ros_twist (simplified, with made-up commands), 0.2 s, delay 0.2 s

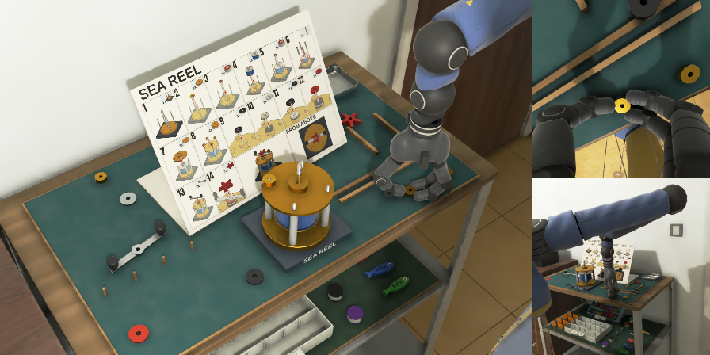R 525 -282 12, 1 0 -100, -67 -74 0, 14, tips 0 -21 159, 15 16 160, -15 16 160. Base. Camera 54 594 1039, 49 -49 -72, -70 -72 1

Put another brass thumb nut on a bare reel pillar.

twist: {linear: {x: 0.000, y: 0.000, z: 0.000}, angular: {x: 0.00, y: 0.00, z: 0.00}}
gripper: {position: 0.000}
thumb: {thumb_x: 0.000, thumb_y: 0.009, thumb_z: -0.004}
index: {index_x: 0.000, index_y: -0.013, index_z: -0.006}
middle: {middle_x: 0.000, middle_y: -0.008, middle_z: -0.004}
cmd_vel: {linear: {x: 0.000, y: 0.000}, angular: {z: 0.00}}
